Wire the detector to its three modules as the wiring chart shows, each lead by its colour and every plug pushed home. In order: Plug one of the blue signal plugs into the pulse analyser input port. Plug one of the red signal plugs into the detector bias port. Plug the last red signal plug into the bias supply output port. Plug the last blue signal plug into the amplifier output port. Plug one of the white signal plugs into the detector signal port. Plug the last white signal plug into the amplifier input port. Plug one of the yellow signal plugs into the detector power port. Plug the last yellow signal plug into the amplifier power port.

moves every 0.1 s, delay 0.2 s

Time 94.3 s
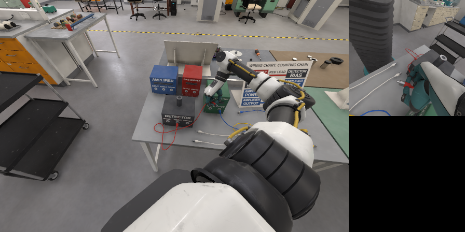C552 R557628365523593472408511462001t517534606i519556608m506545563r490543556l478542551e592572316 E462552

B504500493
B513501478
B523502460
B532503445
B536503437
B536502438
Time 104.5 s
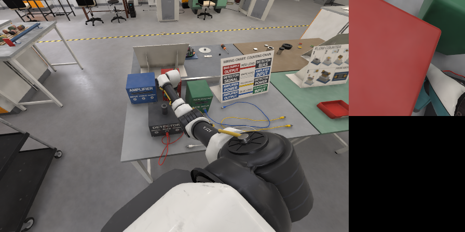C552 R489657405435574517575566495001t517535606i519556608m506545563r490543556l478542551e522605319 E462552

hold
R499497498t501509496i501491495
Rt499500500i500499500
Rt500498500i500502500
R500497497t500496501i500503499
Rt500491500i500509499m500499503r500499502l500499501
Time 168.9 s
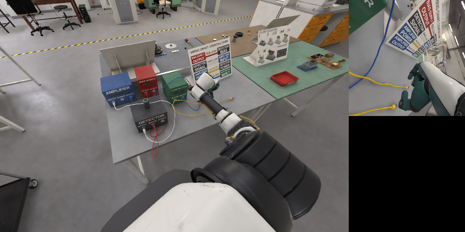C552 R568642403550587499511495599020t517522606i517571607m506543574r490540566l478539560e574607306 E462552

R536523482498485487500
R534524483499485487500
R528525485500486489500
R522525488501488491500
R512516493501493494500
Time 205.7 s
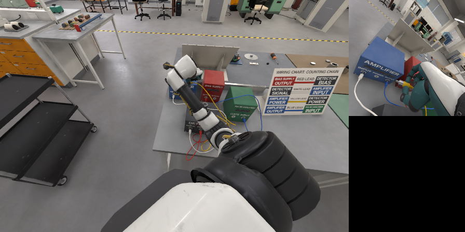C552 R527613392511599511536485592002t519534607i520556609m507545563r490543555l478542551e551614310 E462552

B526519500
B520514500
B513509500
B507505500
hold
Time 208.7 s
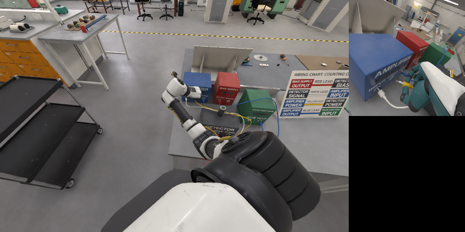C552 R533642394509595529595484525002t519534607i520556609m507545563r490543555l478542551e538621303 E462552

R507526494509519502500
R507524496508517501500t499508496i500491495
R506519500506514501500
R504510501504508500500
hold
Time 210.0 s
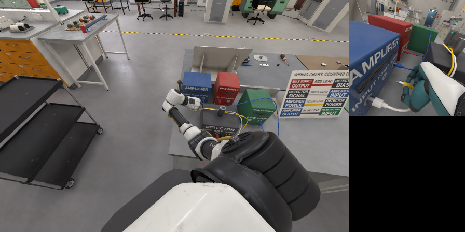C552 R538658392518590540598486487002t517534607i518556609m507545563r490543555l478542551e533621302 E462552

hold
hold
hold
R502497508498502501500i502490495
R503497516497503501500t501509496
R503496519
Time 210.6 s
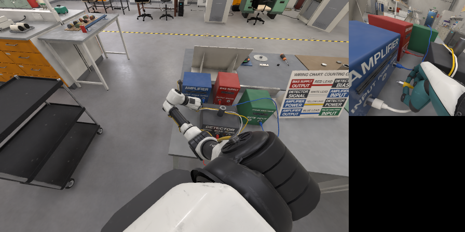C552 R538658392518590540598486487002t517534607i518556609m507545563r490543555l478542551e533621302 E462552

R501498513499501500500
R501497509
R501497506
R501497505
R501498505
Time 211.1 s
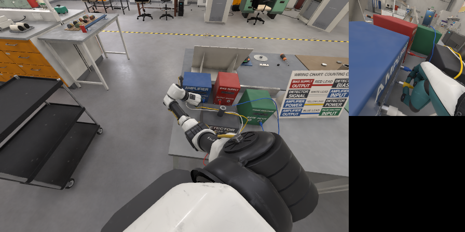C552 R539657400519591536598486484002t517534607i518556609m507545563r490543555l478542551e529615309 E462552

R500498505
R500498505t502510495i502489494
Rt502512494i502487493
Rt503514492i503486491
Rt503515492i503484490
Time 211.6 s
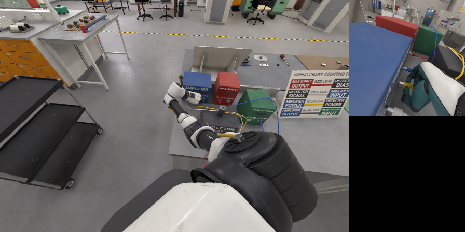C552 R539657403519591536598486484002t516534607i518556609m507545563r490543555l478542551e528613312 E462552

Rt503517490i501483488
Rt504519489i503482487
hold
R499497502
R497497504
R497497505
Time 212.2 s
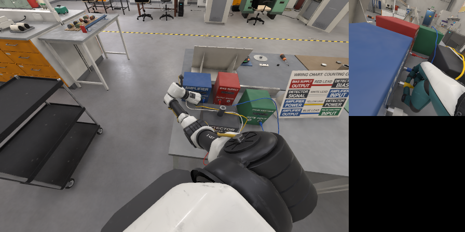C552 R539657403519591537598486484001t516534607i519556609m507545563r490543555l478542551e528613312 E462552

R498497506
R499497507
R499497508
R499497507
hold
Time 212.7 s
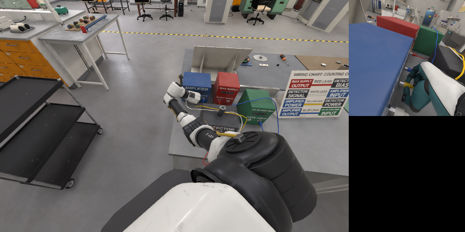C552 R539657404519591536598486484001t516534606i519556609m507545563r490543555l478542551e527612314 E462552

hold
R499497504
R498497501
R498497497
R498498496
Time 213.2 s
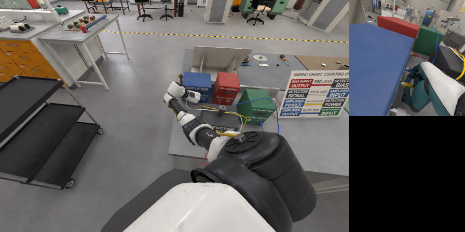C552 R539657405519591536598486484001t516534606i519556609m507545563r490543555l478542551e526611315 E462552

R498498496
Rt503515492i503485491
Rt502512494i502487493
Rt502514493i503486492
Rt502516492i504484490
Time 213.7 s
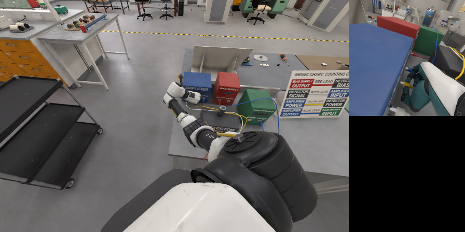C552 R539657403519591537598486484001t517534607i519556609m507545563r490543555l478542551e527613312 E462552

Rt502517490i504483488
Rt502515492i504485490m500500501r500500501l500500501
R499498498t501507497i502495495m500499505r500498504
Rt500497499i500506498m500499506r500498508l501498504
R499497498t500494500i499511499m500498508r500498508l501497507
R499496498t499492501i498511500m499500506
R500496498t499495500i498506500m499500505r500499503
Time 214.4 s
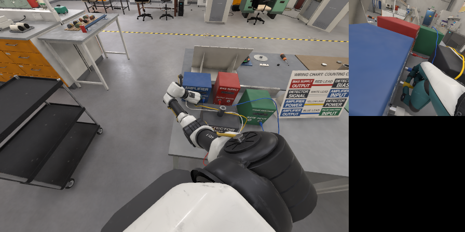C552 R538657403519591537598486484002t518534607i519558608m507544567r490541560l478541553e527613312 E462552

R498490495i500501500l500500502
R496479491500499500500i500499500
R489472489500495500500
R482473490500489500500
R476479493500483500500
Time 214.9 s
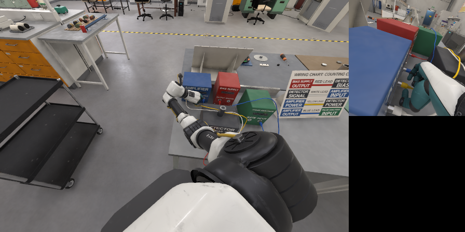C552 R538653402519591537598486485014t517527606i517567608m506543574r490540566l479539559e528614311 E462552

R474484494500480500500
R474485494500480500500
R475481492500480500500
R475479491500480500500
R475478490500479500500
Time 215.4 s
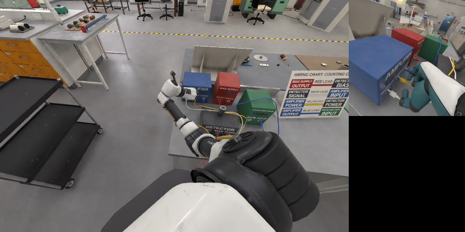C552 R527644398508591540598486511014t517527606i517567608m506543574r490540566l479539559e530619304 E462552

R475480491500479500500
R476483491501480500500
R477483491501482500500
R477482491501484500500
R480483492500488501500
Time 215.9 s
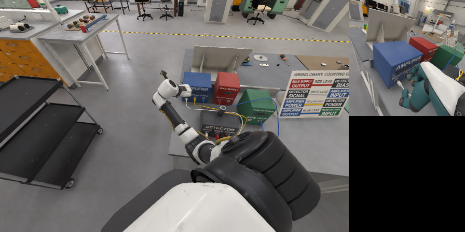C552 R514634394494591540589486544014t517527606i517567608m506543574r490540566l479539559e530623297 E462552

hold
R497496498
hold
hold
hold
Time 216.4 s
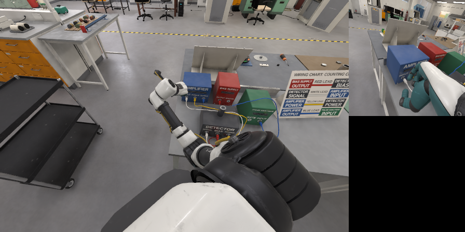C552 R507629392487591539580486558014t517527606i517567608m506543574r490540566l479539559e528624295 E462552

hold
hold
hold
hold
hold
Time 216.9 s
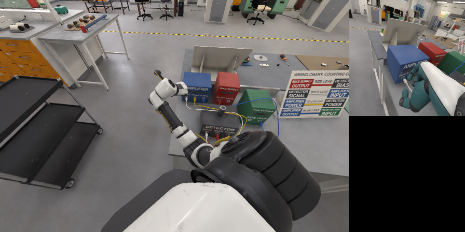C552 R507629392487591539580486558014t517527606i517567608m506543574r490540566l479539559e528624295 E462552

hold
hold
hold
hold
hold
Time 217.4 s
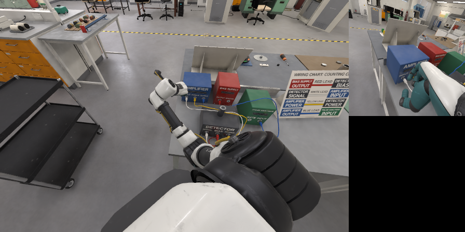C552 R507629392487591539580486558014t517527606i517567608m506543574r490540566l479539559e528624295 E462552

done
